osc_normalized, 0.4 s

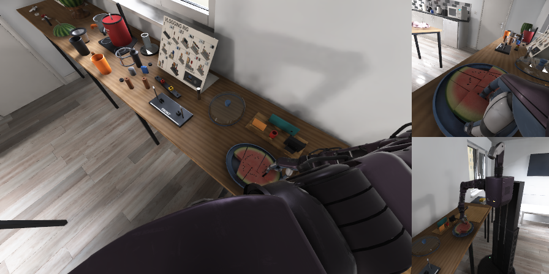R 172 -358 50, -24 43 -87, 83 56 4, 29, tips 13 11 105, 13 68 106, 5 38 53, -8 35 48, -18 34 44. Base. Head -19 61. Camera 112 -25 693, 46 -15 -88, -33 -95 0

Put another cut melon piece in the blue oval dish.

[-0.013, 0.008, -0.043, 0.155, -0.298, 0.000, 0.65, 0.000, 0.000, 0.000, 0.000, 0.000, 0.000, 0.000, 0.000, 0.000, 0.000, 0.000, 0.000, 0.000, 0.000, 0.000, 0.000, 0.000, 0.000, 0.000, 0.000]
